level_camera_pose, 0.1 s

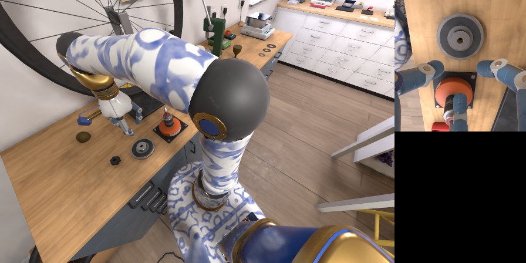R -245 387 287, -1 100 -1, -39 1 92, 43, tips 0 -30 146, 25 15 146, -25 15 146. Base. Camera 554, 0 83 56, 100 0 0
R439597322499600499461501592043t500500500i500500500m500500500 B500500500

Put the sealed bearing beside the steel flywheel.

R445589329500600499461501592043
